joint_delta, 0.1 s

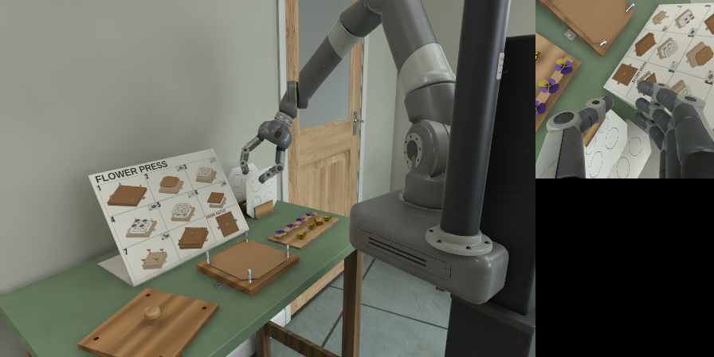R joints 29 28 27 107 15 53 -92, 613 81 1002, 14 52 -84, 56 66 50, 36, tips 0 -31 176, 30 28 178, 0 28 178, -30 29 178. Torso joints 753. Base. Camera -293 671 1279, 79 -55 -27, -58 -81 -3

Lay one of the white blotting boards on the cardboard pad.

R437491444466451495633501t500500500i500500500m500500500r500500500 B500500500
